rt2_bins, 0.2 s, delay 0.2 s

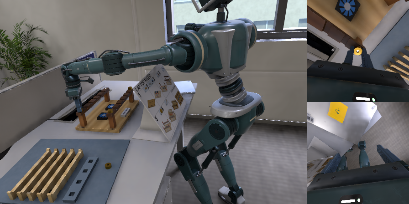R 327 -133 209, 0 0 -100, 0 -100 0, 110. L 438 605 126, 0 0 -100, -86 51 0, 23. Base. Camera -602 930 605, 71 -55 -43, -64 -76 -9

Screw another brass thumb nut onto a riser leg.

0 128 128 128 128 128 128 0 128 128 128 128 128 107 222 128 128 128
